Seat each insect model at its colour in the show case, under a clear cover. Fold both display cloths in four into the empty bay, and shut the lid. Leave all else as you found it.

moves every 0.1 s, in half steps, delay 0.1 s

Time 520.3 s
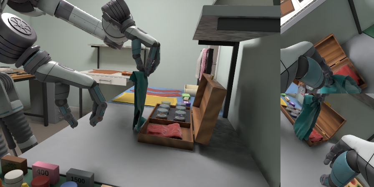C513 R467547375517598504595483526030t522533653i530583654m505583654e361442295 L509519433508600498403508522000t521453654i530436655m506439655e463484553

L529512493
L529512493498500496500
L529514493498500496500
L530514494499500494500
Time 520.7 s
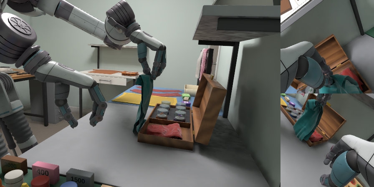C513 R467547375517598504595483526030t522533653i530583654m505583654e361442295 L515521432511599498403511522000t521453654i530436655m506439655e463484552

L530514494499500494500
L529514493
L529514493498500496500
L529514493499500494500e502498494
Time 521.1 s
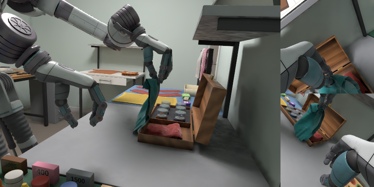C513 R467547375517598504595483526030t522533653i530583654m505583654e361442295 L521524430513599497403514522000t521453654i530436655m506439655e463485550

L529516493499500494500
L528516494499500494500
L526520493498500496500
L525520495499500494500
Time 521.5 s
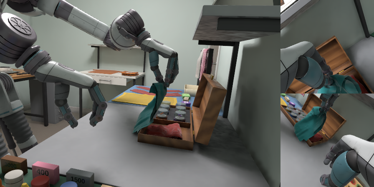C513 R467547375517598504595483526030t522533653i530583654m505583654e361442295 L527527429517599497404517522000t521453654i530436655m506439655e463486549

L525518495499500494500
L522518495
L518512495498500496500
L514508497
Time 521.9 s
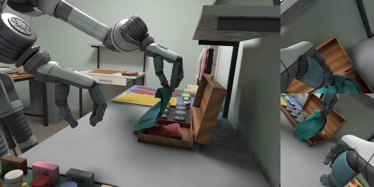C513 R467547375517598504595483526030t522533653i530583654m505583654e361442295 L532531428519598496404520522000t521453654i530436655m506439655e462488547

hold
L503502499
hold
hold
